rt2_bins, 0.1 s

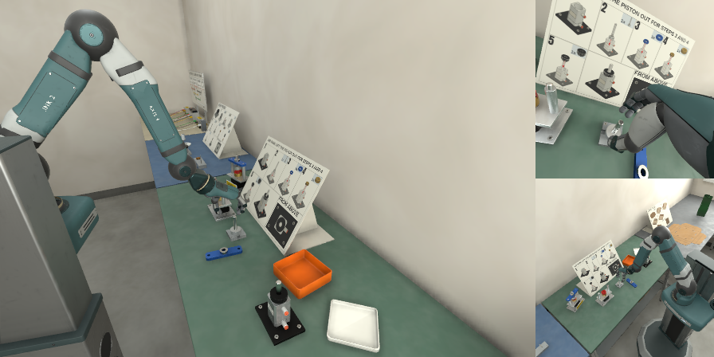R 218 -458 101, 28 -2 -96, -8 -100 0, 48, tips 15 15 124, 24 78 126, 6 79 125. Base. Camera -609 -437 587, 89 -17 -41, -20 -98 -3

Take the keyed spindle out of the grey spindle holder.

0 128 126 124 128 128 128 126 128 128 128 128 128 128 128 128 128 128 128 128
